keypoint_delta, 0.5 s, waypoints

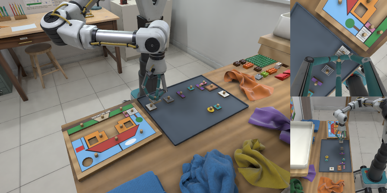R 42 499 596, 0 100 0, -64 0 76, 7, tips 0 -8 198, 9 5 198, -9 5 198. Base. Camera 1288, -1 64 77, 100 1 0

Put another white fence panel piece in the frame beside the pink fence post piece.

R377500442493501506502500497t500513495i482492492m519491492 B500500500
